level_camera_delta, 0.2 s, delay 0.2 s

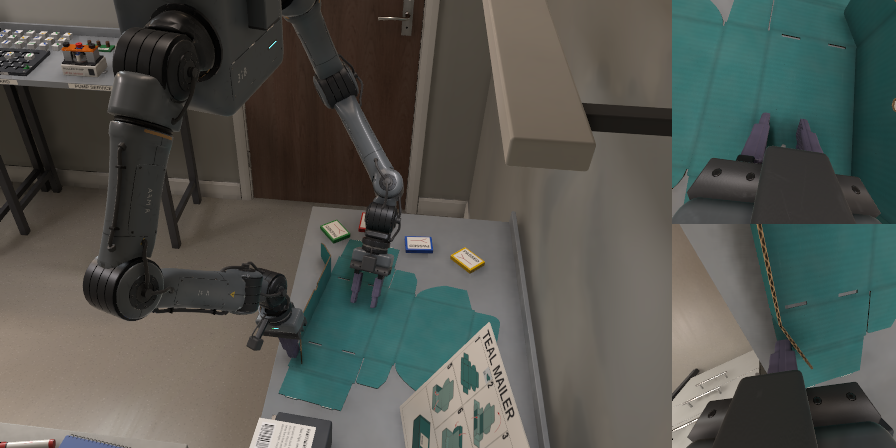R -92 1139 918, 22 97 2, 93 -21 -30, 0. L 74 1148 1081, -19 81 -55, -94 0 33, 40. Base. Camera 1169, 0 64 77, 100 0 0

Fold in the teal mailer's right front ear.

R549490517514498520500 L500510500501500500501 B500500500
